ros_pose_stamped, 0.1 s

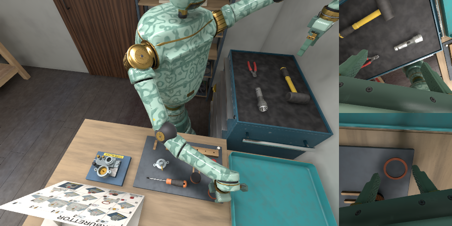R 573 -250 45, 0 1 -100, 82 -58 0, 66. L 458 361 476, 0 0 -100, 0 -100 0, 110. Base. Camera 554 -514 867, -45 39 -80, 66 75 0
right_pose: {position: {x: 0.5728, y: -0.2498, z: 0.0453}, orientation: {x: -0.887, y: -0.461, z: -0.001, w: 0.003}}
right_gripper: {position: 0.0661}
left_pose: {position: {x: 0.4578, y: 0.3611, z: 0.4761}, orientation: {x: 1.000, y: 0.001, z: 0.001, w: 0.001}}
left_gripper: {position: 0.1100}
base: {forward: 0.0000, left: 0.0000, turn_left: 0.000}

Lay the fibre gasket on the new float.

right_pose: {position: {x: 0.5732, y: -0.2497, z: 0.0288}, orientation: {x: -0.888, y: -0.461, z: -0.003, w: 0.002}}
left_pose: {position: {x: 0.4582, y: 0.3612, z: 0.4759}, orientation: {x: 1.000, y: 0.001, z: 0.001, w: 0.001}}
